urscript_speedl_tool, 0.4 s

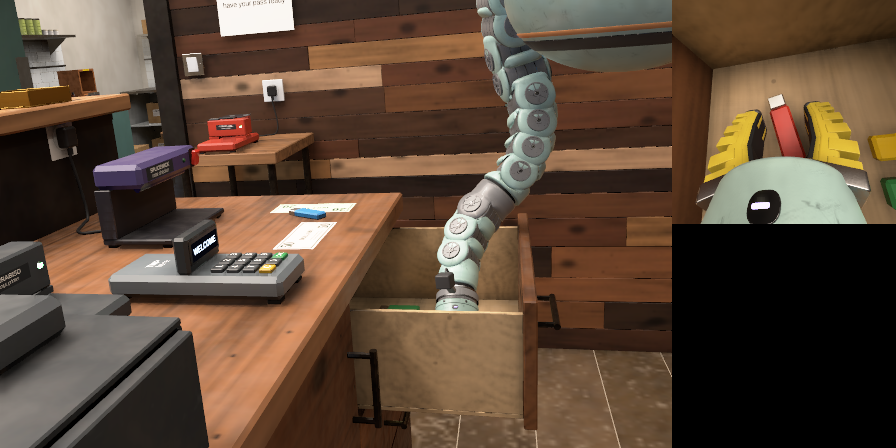R 148 494 932, -19 67 -72, -97 -1 25, 43. Camera 513, -2 26 96, 100 8 0

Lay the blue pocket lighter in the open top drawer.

speedl(in_tool([0.018, 0.001, -0.016, 0.00, 0.00, 0.00]), a=5)
rq_move(132)
